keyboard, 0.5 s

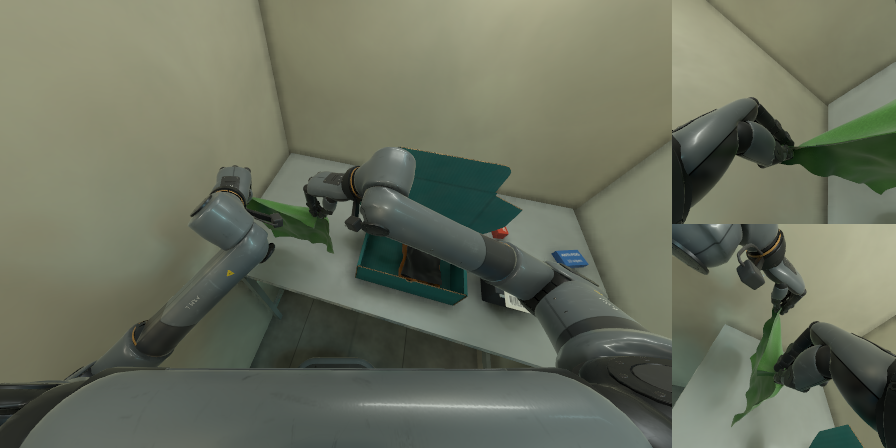R -42 416 334, -17 98 11, -82 -20 53, 0, tips 16 38 124, 24 52 125, 6 50 125, -14 43 56. L -228 414 388, -27 88 40, 8 44 -90, 0, tips 16 -39 124, 24 -51 125, 6 -49 125, -13 -48 121. Base. Head 0 54. Camera 679, 0 81 58, 100 0 0

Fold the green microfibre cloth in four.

R> a7 f26 s21 L> a6 f13 s22
